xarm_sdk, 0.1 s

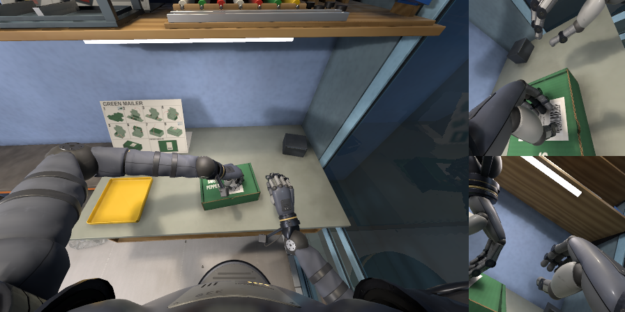R 446 -137 167, 91 19 -37, 36 8 93, 18, tips 15 30 124, 21 63 125, 4 63 125, -12 63 121, -27 66 109. L 466 1 97, 0 0 -100, -53 85 0, 24, tips 15 -27 124, 21 -66 125, 4 -66 125, -12 -67 122, -27 -69 109. Base. Head 0 50. Camera 126 0 704, 64 0 -77, 0 -100 0
right.set_servo_cartesian([446.0, -136.6, 167.2, 111.8, 0.1, 102.0])
right.set_gripper_position(158)
right.move_thumb(15.2, 30.3, 124.1)
right.move_index(21.0, 63.5, 125.0)
right.move_middle(4.3, 62.8, 124.9)
right.move_ring(-12.2, 63.3, 121.3)
right.move_little(-27.1, 65.6, 109.1)
left.set_servo_cartesian([466.1, 1.0, 97.4, -179.8, 0.0, -148.3])
left.set_gripper_position(212)
left.move_thumb(15.0, -27.2, 124.1)
left.move_index(21.3, -66.2, 125.0)
left.move_middle(4.2, -66.1, 124.7)
left.move_ring(-12.5, -67.0, 121.6)
left.move_little(-27.1, -69.4, 109.2)
base.move(0.0, 0.0, 0.0)
head.move(-0.1, 50.1)

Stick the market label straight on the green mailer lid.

right.set_servo_cartesian([446.4, -136.9, 167.0, 111.8, 0.1, 102.0])
right.set_gripper_position(159)
right.move_thumb(15.3, 30.6, 124.1)
right.move_index(21.1, 63.6, 125.0)
right.move_middle(4.3, 62.9, 124.9)
right.move_ring(-12.2, 63.4, 121.3)
left.set_servo_cartesian([466.1, 2.1, 96.3, -180.0, -0.1, -148.4])
left.set_gripper_position(216)
left.move_thumb(15.0, -27.2, 125.1)
left.move_index(20.9, -67.2, 126.0)
left.move_middle(3.7, -66.9, 125.8)
left.move_little(-27.2, -69.2, 109.2)
